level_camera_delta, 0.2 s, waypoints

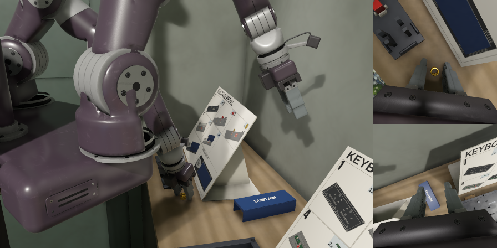R 261 196 696, 48 88 1, 2 -1 -100, 40. L -2 502 822, 22 92 33, 84 0 -54, 34. Base. Camera 522, 0 32 95, 100 -1 0

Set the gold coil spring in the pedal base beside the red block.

L500500500500500500466 B500500500
